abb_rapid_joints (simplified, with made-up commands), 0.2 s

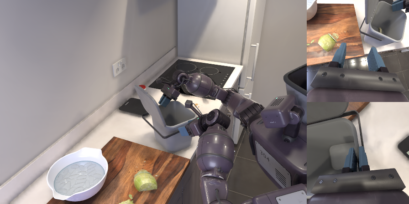R joints -20 63 63 113 -88 80 -15, 417 -622 192, 65 14 -74, 20 -98 0, 10. L joints 102 15 -52 116 -130 80 55, 441 -242 290, 38 -72 -58, -88 -47 1, 54. Torso joints 186. Camera 833 623 981, -24 -83 -51, -95 31 -5
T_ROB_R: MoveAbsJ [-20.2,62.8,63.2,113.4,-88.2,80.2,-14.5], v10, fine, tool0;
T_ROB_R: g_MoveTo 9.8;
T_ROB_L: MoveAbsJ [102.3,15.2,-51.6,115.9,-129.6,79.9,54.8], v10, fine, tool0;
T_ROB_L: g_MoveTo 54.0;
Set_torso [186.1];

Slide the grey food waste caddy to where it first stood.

T_ROB_R: MoveAbsJ [-20.2,62.8,63.2,113.4,-88.3,80.2,-14.5], v10, fine, tool0;
T_ROB_R: g_MoveTo 0.0;
